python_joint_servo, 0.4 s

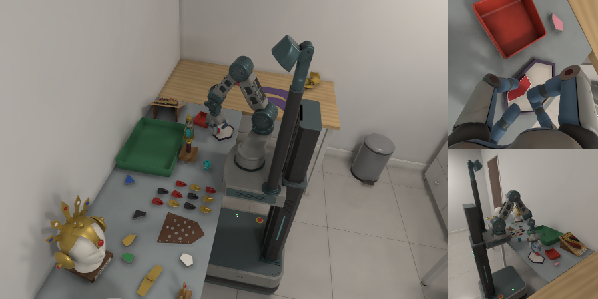R joints 103 -91 28 131 24 17 157, 284 -358 813, -5 -39 -92, -100 -3 6, 37, tips 0 -24 157, 21 0 125, 0 32 158, -21 0 125. Torso joints 573. Base. Camera 62 1210 2034, 8 -75 -66, -98 -17 8
arm.servo_j([1.803, -1.580, 0.481, 2.288, 0.426, 0.299, 2.735])
arm.gripper.move(0.037)
arm.move_thumb(0.000, -0.024, 0.157)
arm.move_index(0.021, 0.000, 0.125)
arm.move_middle(0.000, 0.032, 0.158)
arm.move_ring(-0.021, 0.000, 0.125)
torso.move(0.573)
base.move(0.000, 0.000, 0.000)

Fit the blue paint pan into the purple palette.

arm.servo_j([1.759, -1.540, 0.259, 2.230, 0.381, 0.493, 2.567])
arm.gripper.move(0.038)
arm.move_thumb(0.000, -0.025, 0.158)
arm.move_index(0.021, 0.000, 0.124)
